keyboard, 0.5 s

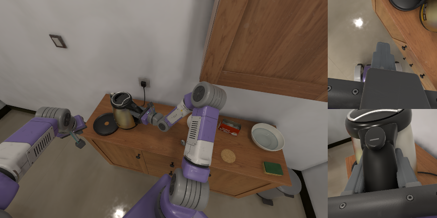R -173 681 522, -83 19 53, 54 0 84, 37. L -377 565 317, -21 92 33, 85 0 53, 0. Camera 928, 0 79 62, 100 0 0

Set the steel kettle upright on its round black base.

R> a107 w5 q1 x37
